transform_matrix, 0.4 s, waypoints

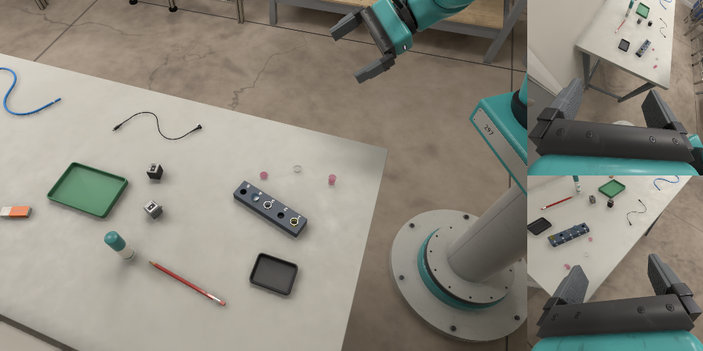R 539 -238 1058, 87 0 -49, 15 -95 27, 94. L 428 322 1135, 77 -38 -52, -36 -92 13, 94. Camera 808 281 1521, -8 -53 -84, -97 23 -5
right matrix: 0.467 0.151 0.871 0.539 0.312 -0.950 -0.002 -0.238 0.827 0.273 -0.491 1.058; gripper: 0.094
left matrix: 0.532 -0.362 0.765 0.428 -0.089 -0.923 -0.375 0.322 0.842 0.132 -0.523 1.135; gripper: 0.094

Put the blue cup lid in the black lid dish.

right matrix: 0.496 0.115 0.861 0.558 0.297 -0.954 -0.043 -0.225 0.816 0.277 -0.507 1.055; gripper: 0.077
